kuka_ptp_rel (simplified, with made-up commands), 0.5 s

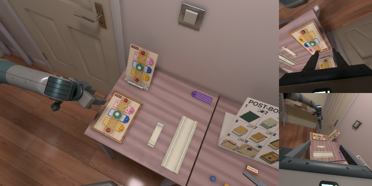R joints 23 49 21 123 -63 90 -41, 459 -291 1118, 25 89 -38, 95 -16 26, 128. L joints 72 63 -74 139 61 -85 66, 519 281 915, 43 -6 -90, 13 99 0, 60. Torso joints 664. Base. Camera 309 -94 1735, 36 26 -89, 59 -81 0

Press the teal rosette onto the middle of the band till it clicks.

R: PTP_REL {A1 0.04, A2 0.01, A3 -0.05, A4 0.07, A5 -0.02, A6 -0.04, A7 0.07}
L: PTP_REL {A1 -0.36, A2 1.10, A3 0.28, A4 0.19, A5 -0.04, A6 0.18, A7 0.40}
